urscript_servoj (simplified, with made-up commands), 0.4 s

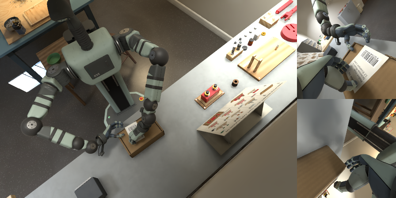R joints 99 46 47 101 5 -50 144, 422 -73 81, 31 89 -33, -94 23 -27, 51, tips 13 9 104, 18 70 105, 4 73 105, -10 70 102. L joints 111 14 45 86 10 -29 -90, 509 -14 92, 1 0 -100, 0 100 0, 39, tips 12 -14 105, 18 -65 105, 3 -65 105, -10 -66 102. Torso joints 774. Base. Camera 903 21 1170, -46 11 -88, 49 86 -15
right: servoj([1.7231, 0.8072, 0.8233, 1.7617, 0.0904, -0.8720, 2.5120])
right: rq_move(95)
right: set_thumb([0.013, 0.009, 0.104])
right: set_index([0.018, 0.070, 0.105])
right: set_middle([0.004, 0.073, 0.105])
right: set_ring([-0.010, 0.070, 0.102])
left: servoj([1.9458, 0.2380, 0.7826, 1.4955, 0.1781, -0.5029, -1.5623])
left: rq_move(131)
left: set_thumb([0.012, -0.014, 0.105])
left: set_index([0.018, -0.065, 0.105])
left: set_middle([0.003, -0.065, 0.105])
left: set_ring([-0.010, -0.066, 0.102])
set_torso([0.774])
set_base([0.000, 0.000, 0.0000])

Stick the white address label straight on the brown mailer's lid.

right: servoj([1.7003, 0.7982, 0.8174, 1.7449, 0.0813, -0.8716, 2.4961])
right: rq_move(99)
right: set_middle([0.004, 0.071, 0.105])
right: set_ring([-0.010, 0.071, 0.102])
left: servoj([1.9386, 0.2371, 0.7797, 1.4924, 0.1744, -0.4987, -1.5652])
left: set_thumb([0.012, -0.013, 0.105])
left: set_index([0.018, -0.066, 0.105])
left: set_ring([-0.011, -0.065, 0.102])
